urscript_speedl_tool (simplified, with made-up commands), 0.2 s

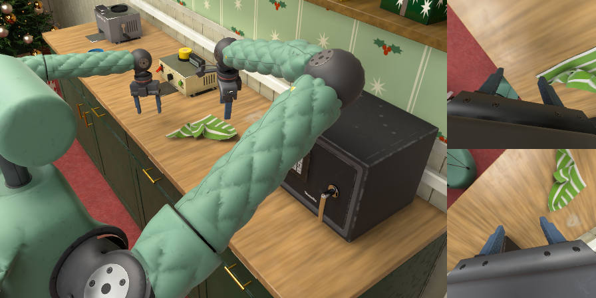R -2 721 1190, -6 99 12, -17 -13 98, 74. L -309 886 1449, 6 99 -11, 100 -7 -7, 73. Camera 983, -1 60 80, 100 1 0

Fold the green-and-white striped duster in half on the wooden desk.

right: speedl(in_tool([0.064, 0.137, 0.173, -0.08, -0.02, 0.34]), a=5)
right: rq_move(93)
left: speedl(in_tool([0.000, -0.001, 0.000, -0.01, -0.02, 0.00]), a=5)
left: rq_move(96)
